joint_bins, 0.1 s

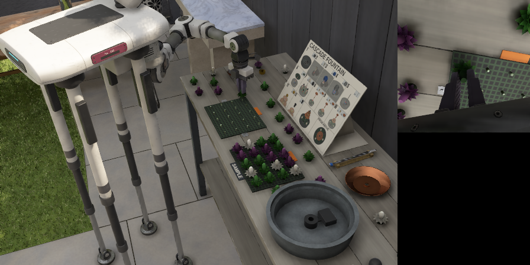R joints -34 94 83 127 83 93 85, 567 -191 885, 0 -1 -100, 1 -100 1, 12. Torso joints 575. Base. Camera -568 -1480 1959, 45 66 -60, 78 -62 -10

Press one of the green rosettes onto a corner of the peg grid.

128 127 130 128 130 127 128 0 128 128 128 128
